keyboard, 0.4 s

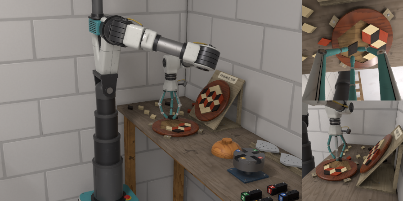R 101 736 2040, 0 100 0, -20 1 -98, 31, tips 0 -23 199, 20 12 199, -16 9 199. Base. Camera 1596, 0 30 95, 100 0 0

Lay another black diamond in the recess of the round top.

> a5 f8 s21 q3 x15
